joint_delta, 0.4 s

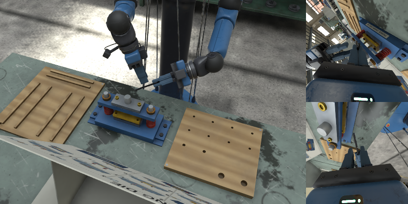R joints -9 -3 117 21 -102 -90, 430 -84 145, 13 37 -92, -95 -22 -22, 22. L joints -11 -11 95 72 -61 -40, 422 -38 118, 29 -90 -32, 59 43 -68, 5. Torso joints 825. Base. Camera 1143 49 842, -65 -9 -75, -14 99 1

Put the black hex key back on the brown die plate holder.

R492496475497533490500 L500500500499499501495 B500500500
